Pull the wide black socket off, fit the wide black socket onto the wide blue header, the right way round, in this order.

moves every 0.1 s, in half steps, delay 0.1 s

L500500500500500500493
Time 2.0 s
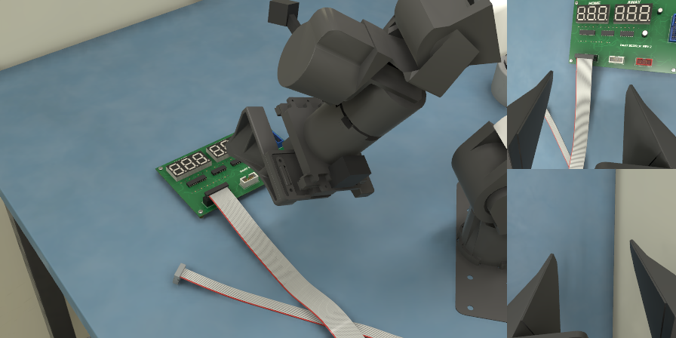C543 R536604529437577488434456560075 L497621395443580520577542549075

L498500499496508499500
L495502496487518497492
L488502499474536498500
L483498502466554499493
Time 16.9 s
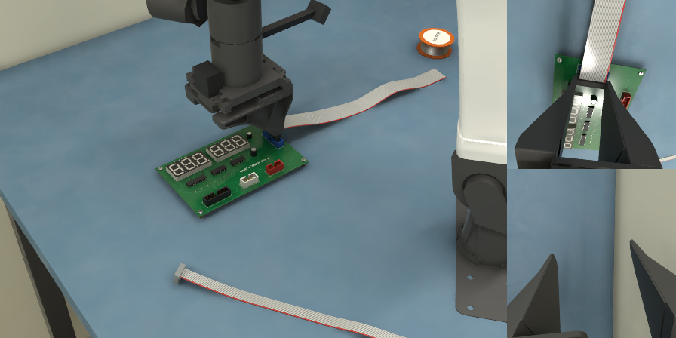C543 R536604529437577488434456560075 L502639425498600502558502419029

L502512501
L502512501
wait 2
L500498503500498500500
L500484503500498503500
L500480503
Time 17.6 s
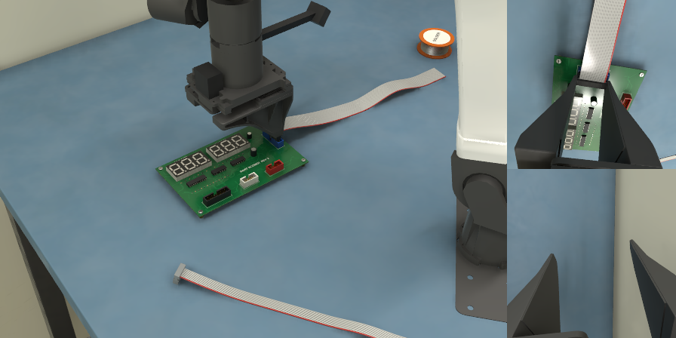C543 R536604529437577488434456560075 L502639425499600500558501419029

L496480505502500504500
L498492503502500501500
L498504503
L498508503
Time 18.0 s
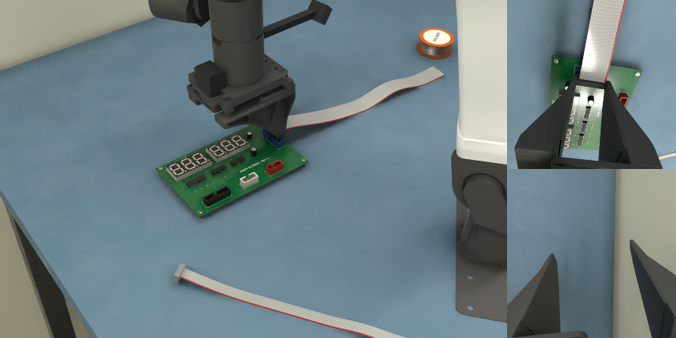C543 R536604529437577488434456560075 L502639425499600500559500419029

L500508503500500500500
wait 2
L507508498
L510508497498500496500
L510508497
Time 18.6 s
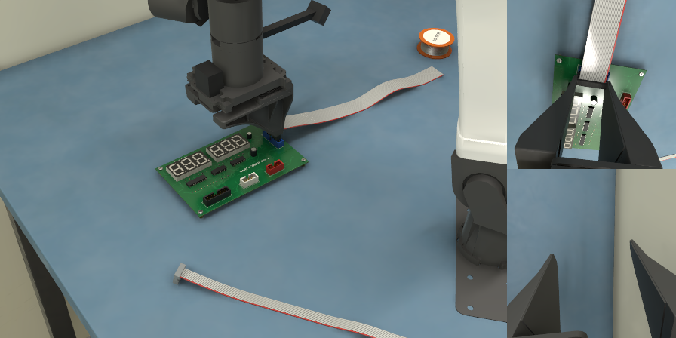C543 R536604529437577488434456560075 L502639425498600500559501419029

L508508499498500496500
L508510499
L510512497496500495500
L510512497
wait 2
L502524491494500498500
L497538485490500500500
L499550479486500499500
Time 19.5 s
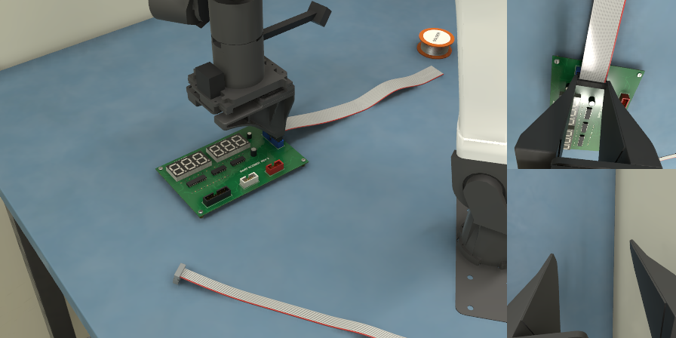C543 R536604529437577488434456560075 L502640425499600500559500419029

L501560473483500499500
L502568468480500497500
L502574464477502497500
L502578461
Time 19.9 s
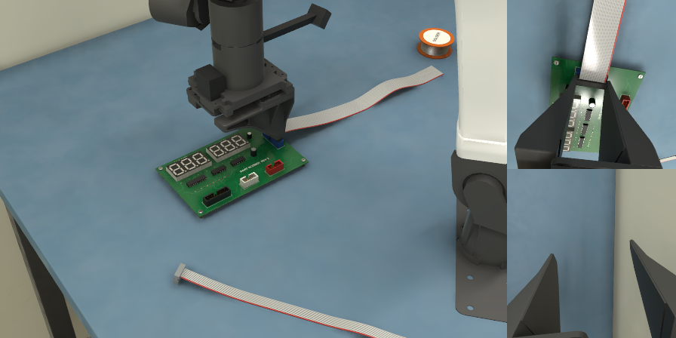C543 R536604529437577488434456560075 L502641425498600499559500419029

L502582458474500498500
L503584457471500498500
L504586452470500497500
L502586448
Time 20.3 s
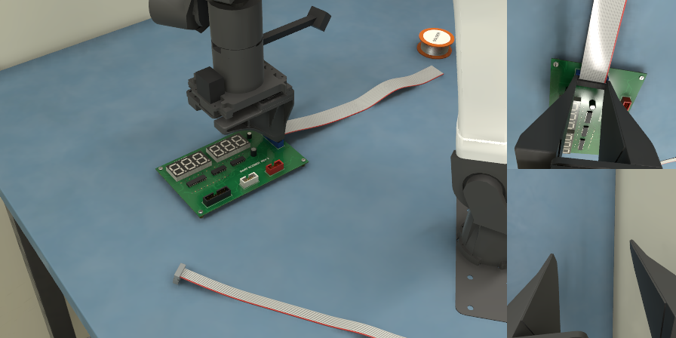C543 R536604529437577488434456560075 L502642425499600499558500419029

L502588448468500498500
L502590448
L502592446466500499500
hold
L499584449469500501500
L498562463477500500500
L496540479487500500500
L499518492496500499500
L500496503503500500500
L500482510507500500500
L499474514509502502500
L498474516510502503500
L497476513
L498486509506500502500
L499496504503500502500
L498496503502500501500
hold
L499496502
hold
L499496504502500501516
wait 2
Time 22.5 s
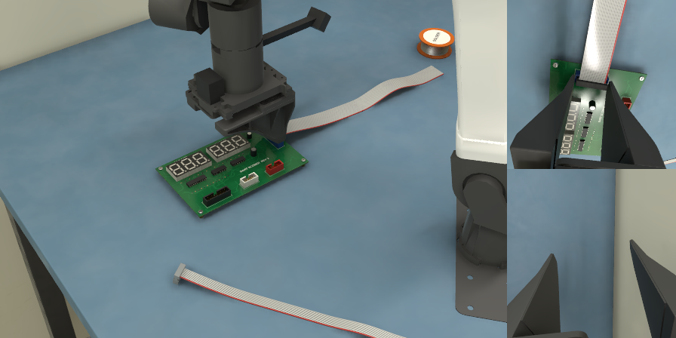C543 R536604529437577488434456560075 L502641425499600500558500419044

hold
L498494503
L499482502
L498466503503500502515
L499440504510500510500
L499420504517500521528
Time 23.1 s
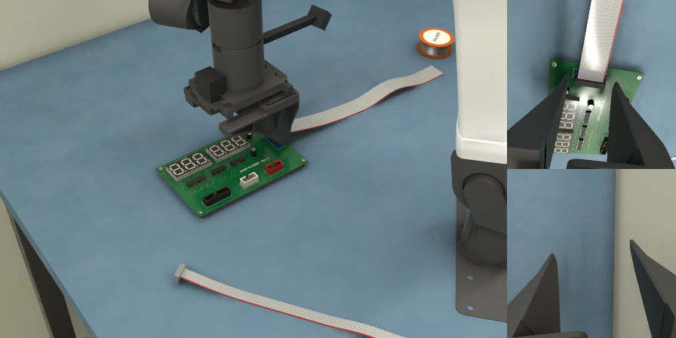C543 R536604529437577488434456560075 L502640425500600500559500419047

L503408500522500530500
L510414493524500531500
L518434486522502527500
L518454486520502523500
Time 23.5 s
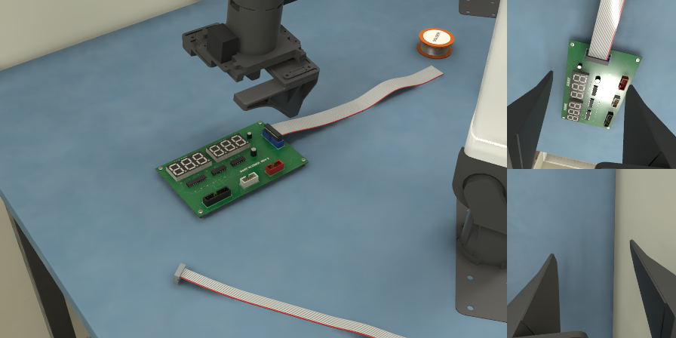C543 R536604529437577488434456560075 L502624425483598511557519420075

L512474491513500515500
hold
hold
hold
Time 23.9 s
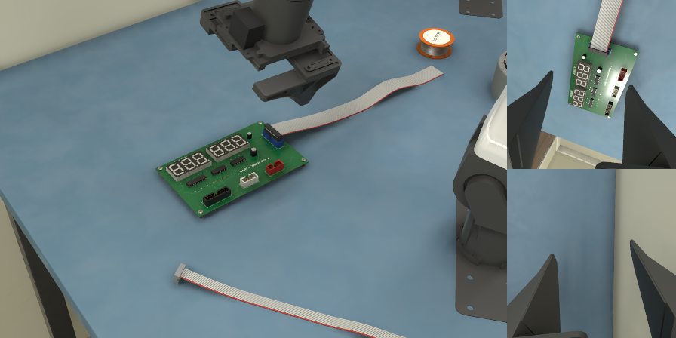C543 R536604529437577488434456560075 L505618423474595519555531422075

hold
hold
hold
hold
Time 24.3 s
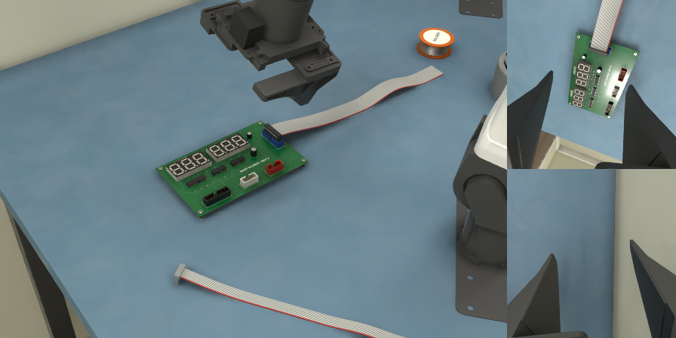C543 R536604529437577488434456560075 L505618423474595519555531422075

hold
hold
hold
